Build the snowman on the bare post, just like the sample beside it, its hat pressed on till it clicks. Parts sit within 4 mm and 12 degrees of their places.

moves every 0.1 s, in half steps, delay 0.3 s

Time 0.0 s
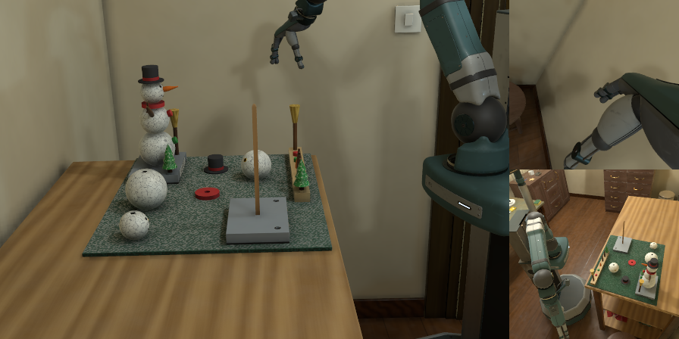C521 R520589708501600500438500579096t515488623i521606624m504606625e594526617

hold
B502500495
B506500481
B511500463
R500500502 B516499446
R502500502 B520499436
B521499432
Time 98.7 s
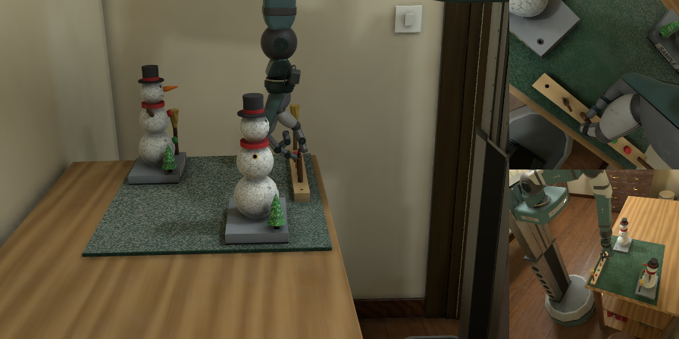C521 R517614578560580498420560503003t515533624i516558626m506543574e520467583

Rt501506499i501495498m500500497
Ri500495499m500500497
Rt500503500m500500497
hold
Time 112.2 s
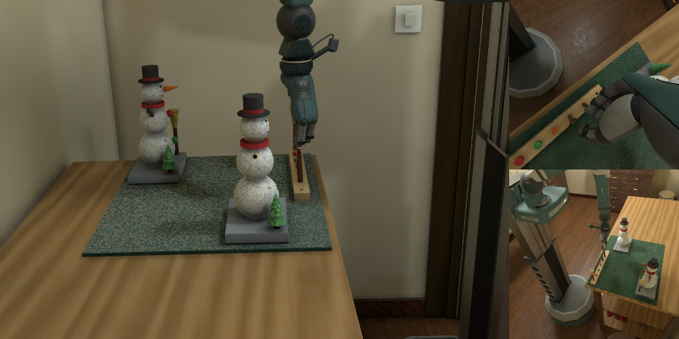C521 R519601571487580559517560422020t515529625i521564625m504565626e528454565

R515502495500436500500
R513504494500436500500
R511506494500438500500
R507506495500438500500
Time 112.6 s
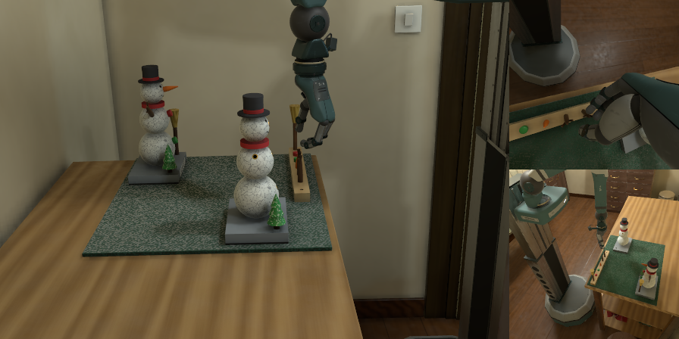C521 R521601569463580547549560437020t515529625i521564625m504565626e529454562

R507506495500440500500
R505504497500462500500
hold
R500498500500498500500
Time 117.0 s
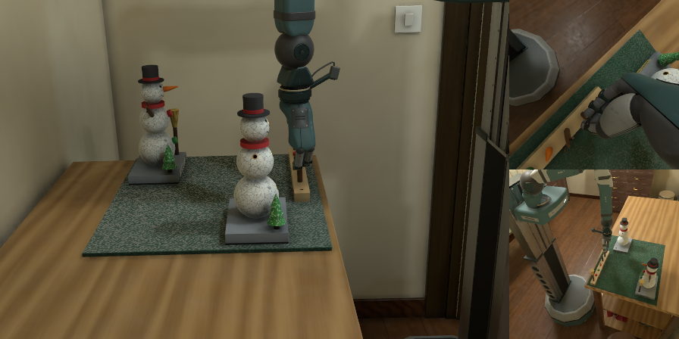C521 R518613566499580560501560420003t516538625i521556625m504556625e525467561

R500500502500500500500
Rt499503499i500498500
Rt500501500i500499500m500499500
Rt500499500i500501500m500501500
Rt500497500i500503500m500503500
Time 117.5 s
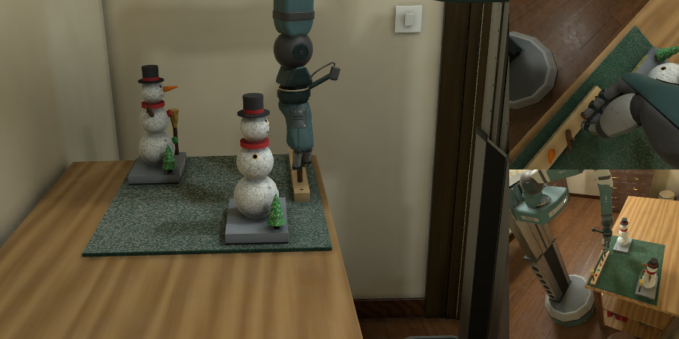C521 R518613566501580560499560420003t516538625i521556625m504556625e525467562

Rt500495500i500506500m500506500
Rt500492500i500508500m500509500
Rt500494500i500505500m500506500
hold
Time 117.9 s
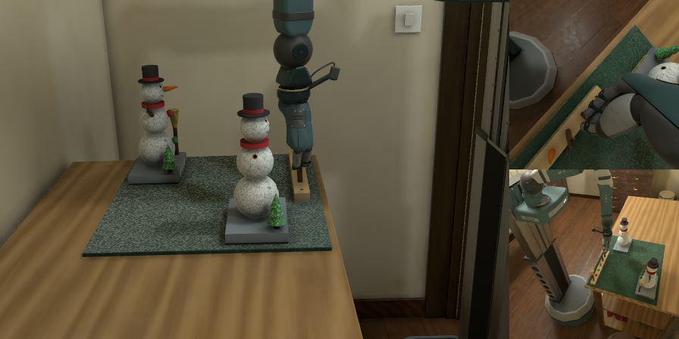C521 R518613567501580560499560420006t516536625i521558625m504557626e525467562

hold
hold
hold
hold
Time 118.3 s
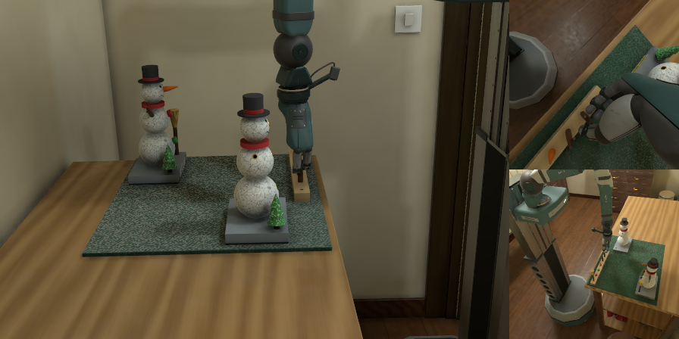C521 R518614567501580560499560420020t515529625i521564625m504565626e525467562

R502484490500498500500
R501466482500494500500
R500448478500492500500
R501442482500494500500
R500458490
hold
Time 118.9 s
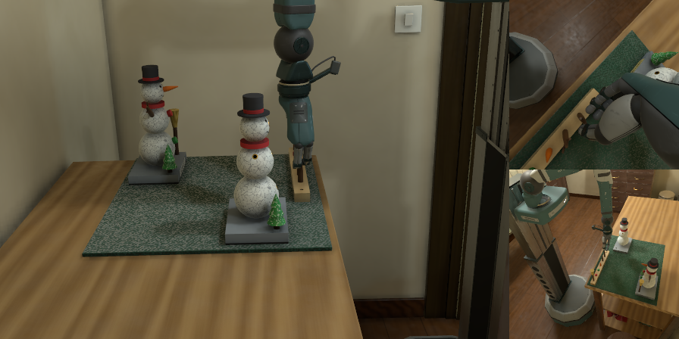C521 R518609564499580560501560420020t515529625i521564625m504565626e526464560

hold
hold
hold
hold
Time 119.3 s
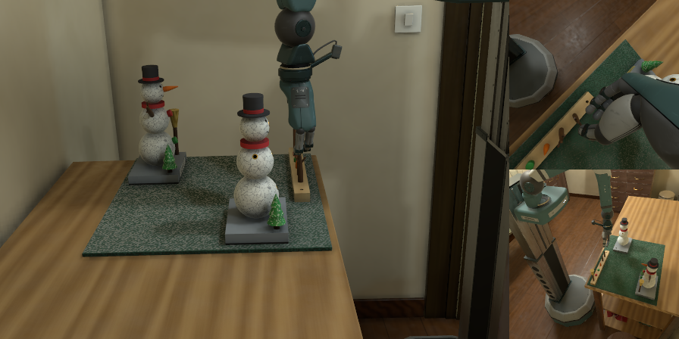C521 R519602562498580560502560420020t515529625i521564625m504565626e529456560

Rt499496501i499506502m500496497
Rt499483502i498520503m501485485
Rt500469501i496532500m502479468
Rt501466498i495533496m502486460
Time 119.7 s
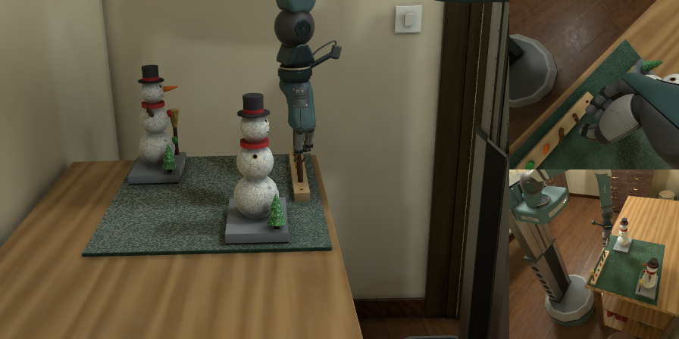C521 R518602562498580560502560420021t515529625i521564626m504565625e529456560

Rt501474496i496522495m501494466
Rm501500482
Rm500500492
hold
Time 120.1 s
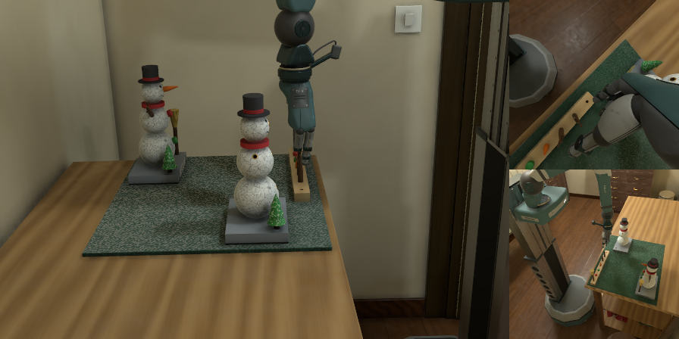C521 R518602562498580560502560420059t515497626i517599626m506544587e529456560

hold
hold
hold
hold
hold
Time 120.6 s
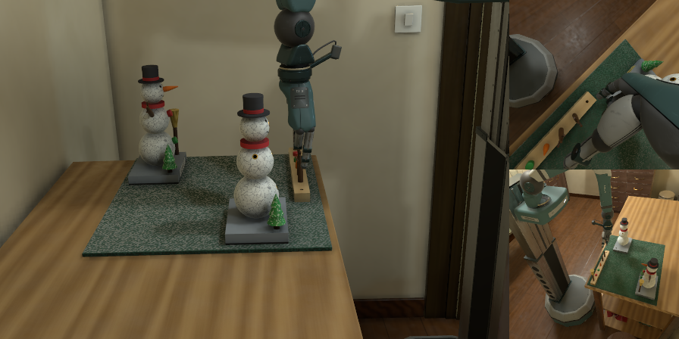C521 R518602562498580560502560420072t515488623i516605623m506544575e529456560

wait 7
R500488524496524511500t500504501i500497501
R499478547490546523500t500517501i500481502
R501474561486558530500
R503480560484558530500t500513500i500485501
R506488556484558530500t500512500i500488500
R506498554484558532500t500514500i500488500
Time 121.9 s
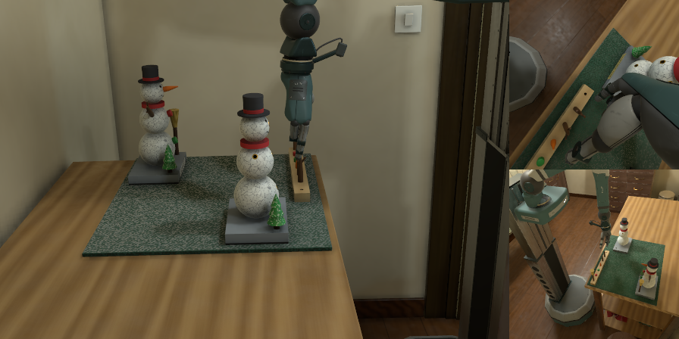C521 R518600568502582557480556419056t516498625i515594625m506544575e529453564

R506508558482556531500t500514500i500489500
R507518562482556531500t500511500i500489500
R504532564482556531500t500509500i500495500
R500544565482556531500t500502500i500495500
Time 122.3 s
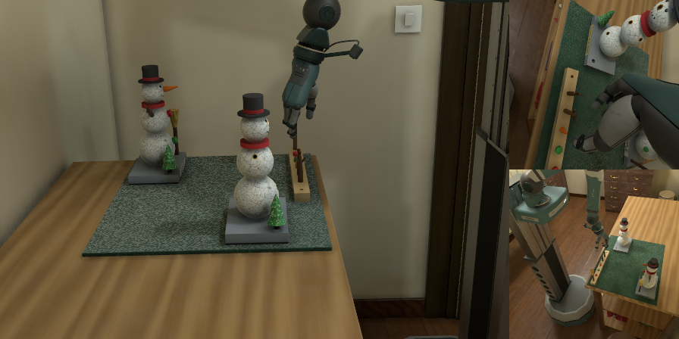C521 R520598578505589545438538431032t516514624i515577626m506544575e527451575

R497558569482556533500t500503500
R496562566482552531500t500502499i500495499
R498544544490532521500t501511498i501487497m500500498
R498518520497512508500t500503499i500496499m500500499
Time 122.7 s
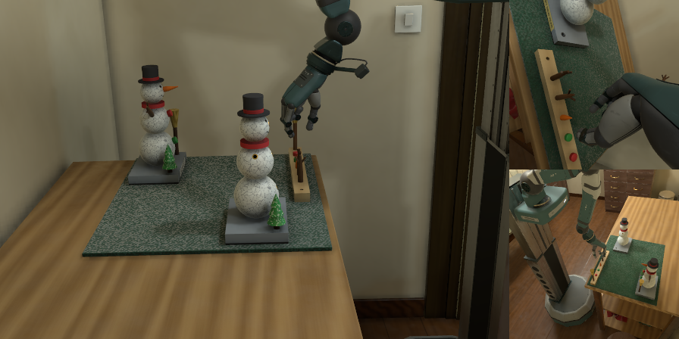C521 R520605590500595531410514459019t515523624i516570626m506544574e521463587

R499502504t500508498i500492498m500500498
Rt499496501i499507501m500500501
hold
Ri499507502
